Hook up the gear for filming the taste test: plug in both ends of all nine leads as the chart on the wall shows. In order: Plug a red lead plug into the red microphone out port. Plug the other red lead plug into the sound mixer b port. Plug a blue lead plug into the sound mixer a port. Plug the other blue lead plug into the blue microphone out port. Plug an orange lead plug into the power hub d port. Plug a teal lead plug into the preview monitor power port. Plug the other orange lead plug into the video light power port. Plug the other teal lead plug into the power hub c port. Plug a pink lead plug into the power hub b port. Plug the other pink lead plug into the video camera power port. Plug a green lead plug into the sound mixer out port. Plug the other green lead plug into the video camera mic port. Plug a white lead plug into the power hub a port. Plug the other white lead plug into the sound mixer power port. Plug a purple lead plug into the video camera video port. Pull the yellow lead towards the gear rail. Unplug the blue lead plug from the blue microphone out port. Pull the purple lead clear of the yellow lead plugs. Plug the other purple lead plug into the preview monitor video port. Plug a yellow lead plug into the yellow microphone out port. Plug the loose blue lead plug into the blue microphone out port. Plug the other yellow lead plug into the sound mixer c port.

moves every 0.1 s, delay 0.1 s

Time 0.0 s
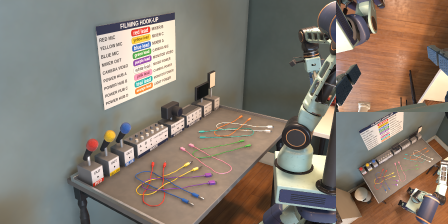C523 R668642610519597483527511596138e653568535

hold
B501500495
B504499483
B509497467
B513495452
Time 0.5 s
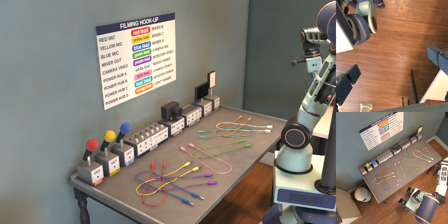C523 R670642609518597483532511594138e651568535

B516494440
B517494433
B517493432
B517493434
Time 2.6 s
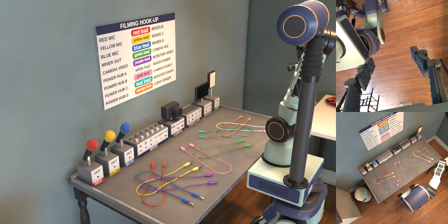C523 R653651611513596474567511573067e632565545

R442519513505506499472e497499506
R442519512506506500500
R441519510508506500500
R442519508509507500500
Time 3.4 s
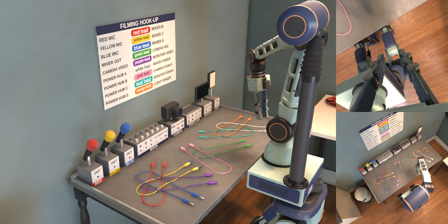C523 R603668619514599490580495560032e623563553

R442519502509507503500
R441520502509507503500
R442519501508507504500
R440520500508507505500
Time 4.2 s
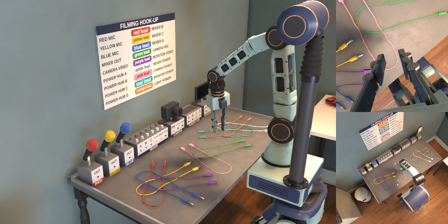C523 R553685619507599512591489539032e599564564

R442519496507508507500
R443519494508508507500
R442520494508508507500
R442519494509508507500
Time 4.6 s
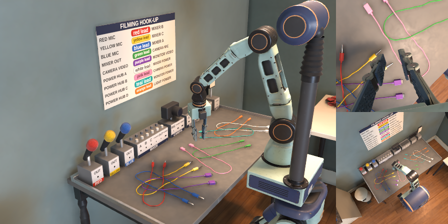C523 R528693617501598522596493526032e582569567

R442519493509508507500
R442519492510508507500
R442520492511509506500
R442521492511509504500e450534470
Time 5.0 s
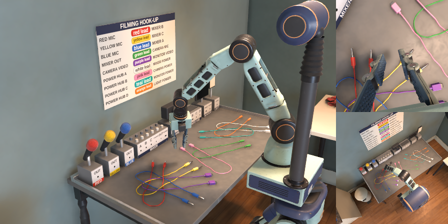C523 R504702613497594534599499513032e561579561

R446521492511508503500
R454520492510506502500
R468517495508504501500
R481512498505502500500
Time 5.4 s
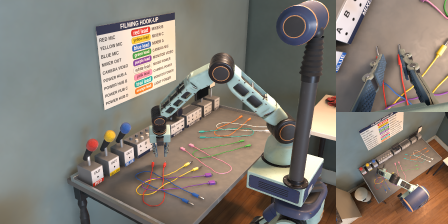C523 R483711610500588547600500501032e544595550

R492506500
R498502501501500501500
hold
hold
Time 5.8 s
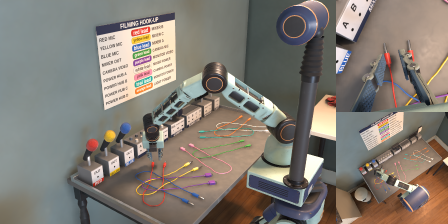C523 R480714610500587550600500500032e542598549

R496502501
R492506502500501500500
R491516503
R493522502500501500500
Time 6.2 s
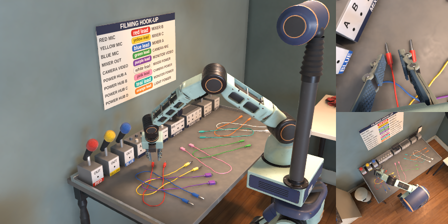C523 R477716610501587550600500499032e539601549

R496520501
R499513500500500501500
R500506500
hold
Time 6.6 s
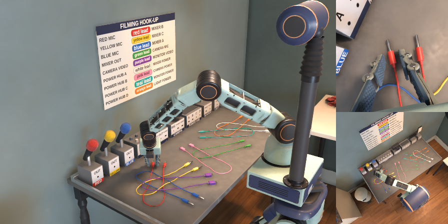C523 R476723611501587550600500498032e536605549

hold
R500502500500500500490
R500501501500500500490
R500501501500500500490
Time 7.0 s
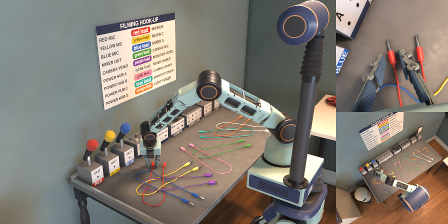C523 R476723611500586550600501498024e536605549

R500501500500500500476
hold
R500499500
R500493500
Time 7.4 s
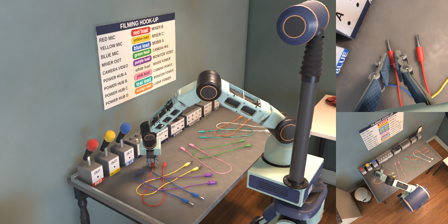C523 R476723611500586550600501498013e536605549

R498484498500499500500
R493473492500495500500
R486466485500491500500
R479468476500488500500
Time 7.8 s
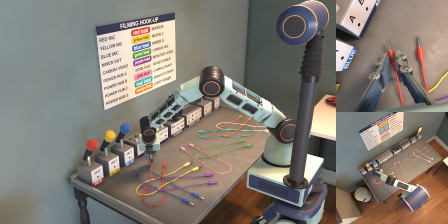C523 R473713607497586550600501505013e541599548

R473475470501484500500
R470484466501481499500
R467491464500480500500
R467497465500480500500
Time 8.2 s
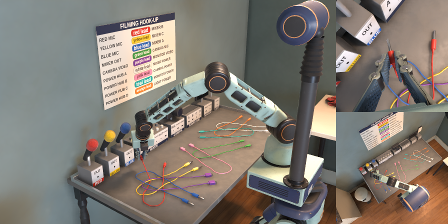C523 R460705593484586548595500531013e543597545

R467499465500480501500
R467501464500480501500
R468503465500480501500
R467506466500480500500
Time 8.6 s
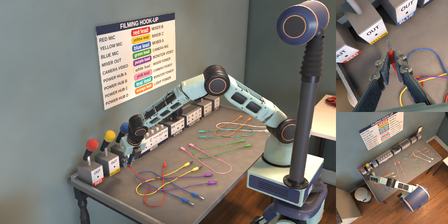C523 R446705578470586542582500558013e541600543

R467509467500480500500
R468515473500483501500
R470518480500485501500
R477516492499491501500
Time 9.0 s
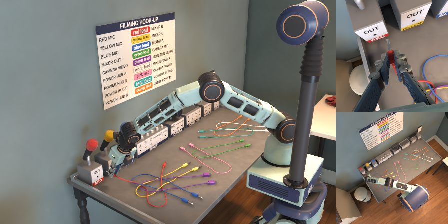C523 R432711566461586534564499577013e535608544

R485511501499496501500
R493506503
hold
hold
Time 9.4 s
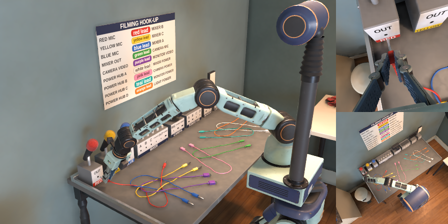C523 R428714567459585532561500579013e533612546

hold
hold
R498501501
R496502502500500501500
R495502503
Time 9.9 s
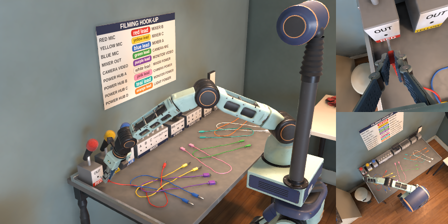C523 R427714567459585532561500579013e533613546

R496501503
R496500503
R496500503
R496500503
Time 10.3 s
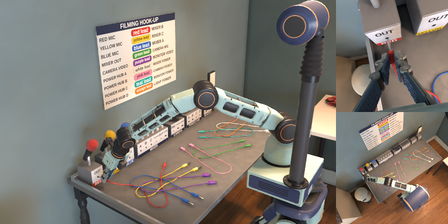C523 R425714568458585532561501579013e532614547

R496500504
R495499504
R495499504
R496500503
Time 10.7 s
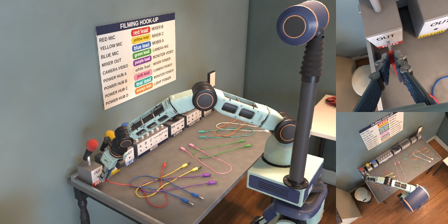C523 R423714570458585532561501579013e531616548

R496500504
R495500505
R494500506
R492500506
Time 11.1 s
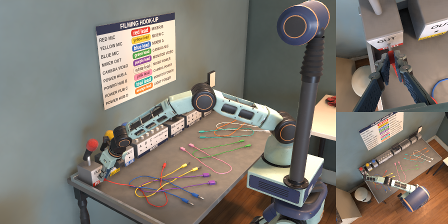C523 R423714570459586531561501579013e530617549

R493499506
R493499506
R492499508
R491499508
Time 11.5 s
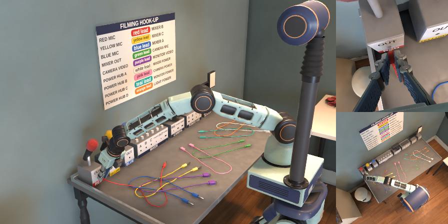C523 R421714571459586531561500579013e529619550

R490499509
R489498509
R492498508
R492498507
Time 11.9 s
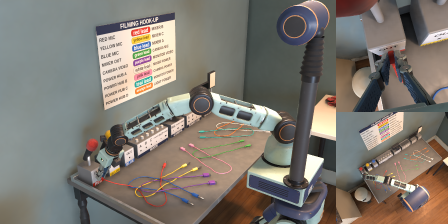C523 R419714573459586531561500579013e528622551

R491498508
hold
R494498506
R496499505
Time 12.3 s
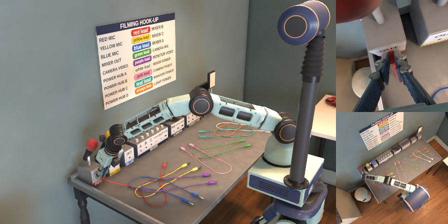C523 R419714573460586531561500579013e528622551

R498499503
R499499502
R501499501
hold
